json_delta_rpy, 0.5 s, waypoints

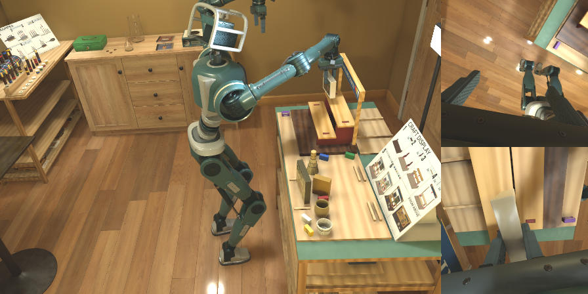R 577 -35 1083, 3 -1 -100, -99 12 -3, 26. L 333 334 1273, 0 0 -100, 0 -100 0, 110. Base. Camera -252 -1645 2014, 12 80 -59, 97 -21 -9

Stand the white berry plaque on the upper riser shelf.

{"right": {"position": {"x": 8.6, "y": -2.7, "z": -24.0}, "rotation": {"roll": 0.1, "pitch": -0.1, "yaw": -7.5}, "grip": 0.16}, "left": {"position": {"x": -0.2, "y": -0.1, "z": 0.1}}, "base": {"forward": 0.2, "left": 0.1, "turn_left": 0.0}}
